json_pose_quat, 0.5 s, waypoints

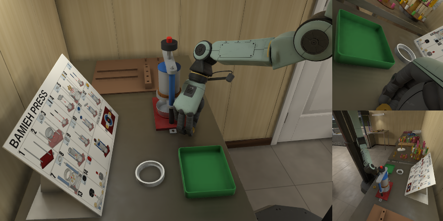R 504 -135 800, 0 0 -100, 43 90 0, 21, tips 19 35 149, 31 76 150, 8 74 150, -13 52 68. Camera 484 564 1408, 12 -79 -61, -99 -14 -1
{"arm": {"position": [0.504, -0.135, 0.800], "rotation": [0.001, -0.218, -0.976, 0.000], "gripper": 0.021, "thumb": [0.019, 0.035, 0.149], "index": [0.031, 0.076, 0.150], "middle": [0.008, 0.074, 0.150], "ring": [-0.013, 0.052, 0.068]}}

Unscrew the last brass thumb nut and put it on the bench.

{"arm": {"position": [0.504, -0.136, 0.800], "rotation": [0.001, -0.219, -0.976, 0.001], "gripper": 0.027, "thumb": [0.020, 0.030, 0.149], "index": [0.031, 0.080, 0.150], "middle": [0.008, 0.078, 0.150]}}
